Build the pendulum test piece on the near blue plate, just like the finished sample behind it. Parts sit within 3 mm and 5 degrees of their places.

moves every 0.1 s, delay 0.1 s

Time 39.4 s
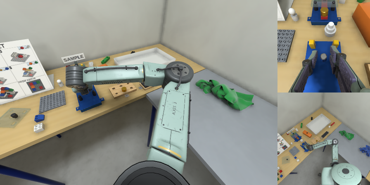C545 R425605365466575557586500551032e536560329

R502465502495507504500e498482496
R505472503490514507500
R512479507485521510500
R519483512482526512500
R526488516481530513500
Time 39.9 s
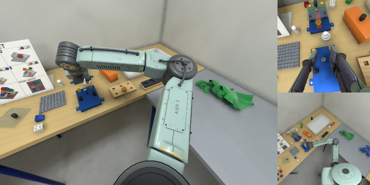C545 R427589367469580552594516531032e535554328

R529495518482532512500e510503497
R532499519482534511500e509502497
R532500519482534510500e507503498
R532501519482534509500e506502498
R531501518484535508500e504499498
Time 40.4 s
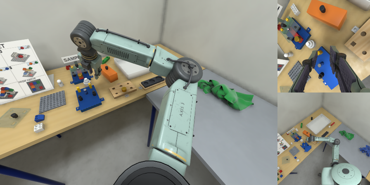C545 R441586375477589539589536472032e540556327

R532500519485536506500e502499499
R531500519485536505500e499497500
R531501518485536504500e499496499
R531501518487537503500e497496500
R531500519488537501500e493493501
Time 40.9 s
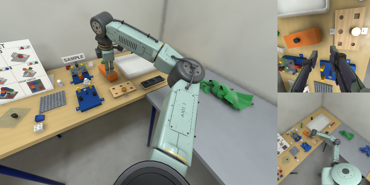C545 R460586386486597522539526411032e541556326

R530499519488537500500
R530500518489537499500
R529501517490535498500
R527500515492532497500
R522500512494526497500e488494503
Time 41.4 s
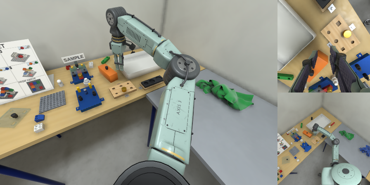C545 R477586396496600506472504404032e536554328

R513500508496517497500e490495501
R506500504499508498500e495497501
R501500501
hold
hold
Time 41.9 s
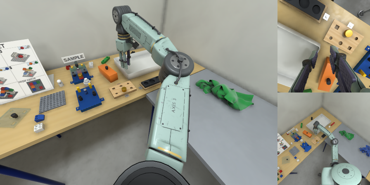C545 R483586399500600500447500415032e532552328

B503501502
B511504507
B522508514
B534513522
B545517529
